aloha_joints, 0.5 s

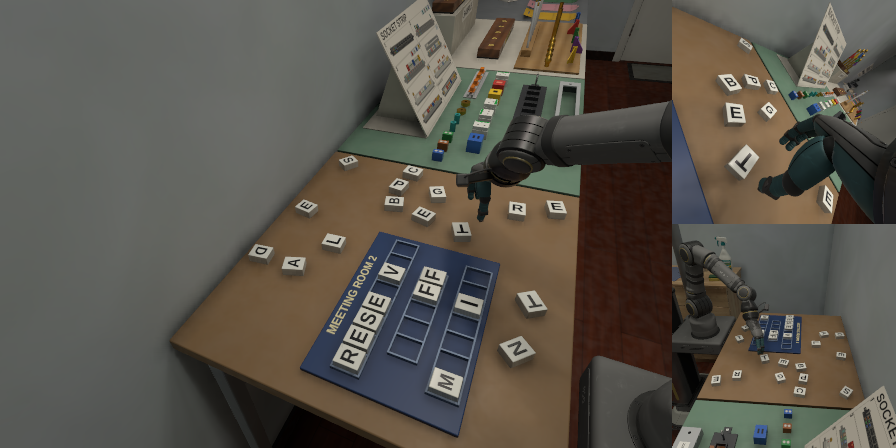R joints 32 3 3 115 -38 37 63, 406 -259 78, 0 0 -100, 39 -92 0, 51, tips 13 7 104, 17 71 105, 3 71 105. Torso joints 379. Base. Camera 360 379 556, 37 -67 -65, -90 -43 -6
[0.564, 0.044, 0.049, 2.013, -0.655, 0.649, 1.095, 0.63, 0.013, 0.007, 0.104, 0.017, 0.071, 0.105, 0.003, 0.071, 0.105, 0.379, 0.000, 0.000, 0.000]

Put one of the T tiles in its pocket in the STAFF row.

[0.687, 0.135, 0.072, 1.941, -0.333, 0.456, 0.480, 0.48, 0.013, 0.018, 0.103, 0.017, 0.064, 0.105, 0.003, 0.066, 0.104, 0.379, 0.000, 0.000, 0.000]
